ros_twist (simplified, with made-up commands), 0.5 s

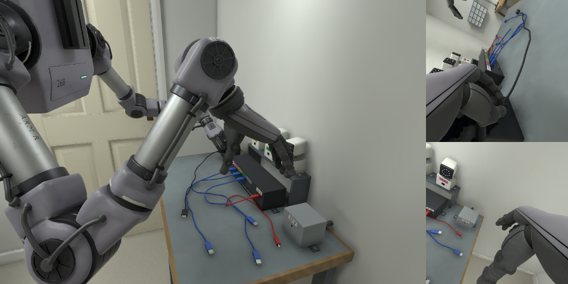R 489 -225 296, 0 0 -100, 100 0 0, 96, tips 15 -12 123, 26 105 124, 5 106 125, -16 106 122, -40 102 103. L 516 418 58, 46 -11 -88, -12 98 -18, 12, tips 16 -33 124, 22 -62 126, 5 -58 126, -12 -43 56, -28 -40 51. Base. Camera 362 -621 514, 11 92 -37, 99 -11 0

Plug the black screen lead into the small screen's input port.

right_twist: {linear: {x: 0.000, y: 0.000, z: 0.000}, angular: {x: 0.00, y: 0.00, z: 0.00}}
right_gripper: {position: 0.096}
right_thumb: {thumb_x: 0.000, thumb_y: 0.000, thumb_z: 0.000}
right_index: {index_x: 0.000, index_y: 0.000, index_z: 0.000}
right_middle: {middle_x: 0.000, middle_y: 0.000, middle_z: 0.000}
right_ring: {ring_x: 0.000, ring_y: 0.000, ring_z: 0.000}
right_little: {little_x: 0.000, little_y: 0.000, little_z: 0.000}
left_twist: {linear: {x: -0.008, y: 0.004, z: 0.023}, angular: {x: 0.00, y: 0.00, z: 0.00}}
left_gripper: {position: 0.017}
left_thumb: {thumb_x: -0.002, thumb_y: 0.045, thumb_z: 0.015}
left_index: {index_x: 0.001, index_y: -0.029, index_z: 0.009}
left_middle: {middle_x: 0.000, middle_y: -0.027, middle_z: 0.011}
left_ring: {ring_x: 0.000, ring_y: 0.000, ring_z: 0.000}
left_little: {little_x: 0.000, little_y: 0.000, little_z: 0.000}
cmd_vel: {linear: {x: 0.000, y: 0.000}, angular: {z: 0.000}}
